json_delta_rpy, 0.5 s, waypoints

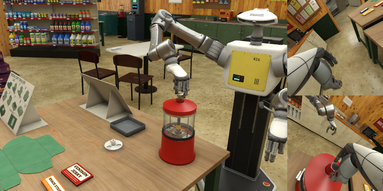R 586 -167 355, 0 -1 -100, 32 95 -1, 23, tips 14 24 134, 16 79 135, 7 47 80, -11 43 71. L 599 273 205, 0 0 -100, -98 -17 0, 56, tips 13 -15 134, 26 -87 135, 7 -87 135, -11 -43 72. Base. Camera 1569 410 794, -72 -59 -37, -64 77 0

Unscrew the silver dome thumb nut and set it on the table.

{"right": {"position": {"x": 0.7, "y": 1.3, "z": 0.1}, "rotation": {"roll": 0.5, "pitch": -0.3, "yaw": -1.4}, "thumb": {"thumb_x": -0.1, "thumb_y": 1.0, "thumb_z": 0.0}, "index": {"index_x": -0.1, "index_y": -1.2, "index_z": 0.0}, "middle": {"middle_x": -0.1, "middle_y": 0.2, "middle_z": 0.3}, "ring": {"ring_x": 0.0, "ring_y": -0.2, "ring_z": 0.0}}, "left": {"position": {"x": 0.7, "y": 0.3, "z": -0.7}, "thumb": {"thumb_x": 0.1, "thumb_y": 0.1, "thumb_z": 0.0}, "index": {"index_x": 0.0, "index_y": 0.2, "index_z": 0.0}, "middle": {"middle_x": 0.0, "middle_y": -0.1, "middle_z": 0.0}, "ring": {"ring_x": 0.0, "ring_y": -0.7, "ring_z": -0.4}}}
